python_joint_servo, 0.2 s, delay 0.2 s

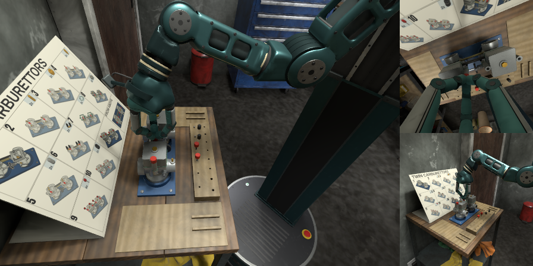R joints 41 22 88 25 -79 141, 466 -272 144, -1 0 -100, -100 -2 1, 0, tips 0 -8 152, 5 3 150, -7 4 152. Torso joints 836. Base. Camera 657 40 520, -52 -46 -72, -72 69 8
arm.servo_j([0.711, 0.387, 1.536, 0.445, -1.387, 2.453])
arm.gripper.move(0.000)
arm.move_thumb(0.000, -0.008, 0.152)
arm.move_index(0.005, 0.003, 0.150)
arm.move_middle(-0.007, 0.004, 0.152)
torso.move(0.836)
base.move(0.000, 0.000, 0.000)

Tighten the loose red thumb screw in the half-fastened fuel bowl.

arm.servo_j([0.662, 0.351, 1.626, 0.202, -1.310, 2.847])
arm.move_thumb(0.000, 0.004, 0.145)
arm.move_index(-0.009, -0.005, 0.141)
arm.move_middle(0.010, -0.006, 0.141)
